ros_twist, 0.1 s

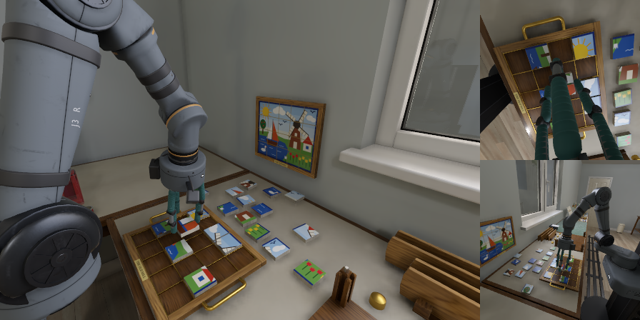R 450 67 65, 4 26 -96, 91 40 14, 61. Base. Camera 218 -410 431, 63 68 -37, 73 -68 -1

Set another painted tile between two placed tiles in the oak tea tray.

twist: {linear: {x: -0.093, y: 0.052, z: -0.027}, angular: {x: 0.03, y: 0.02, z: 0.02}}
gripper: {position: 0.056}
cmd_vel: {linear: {x: 0.000, y: 0.000}, angular: {z: 0.00}}
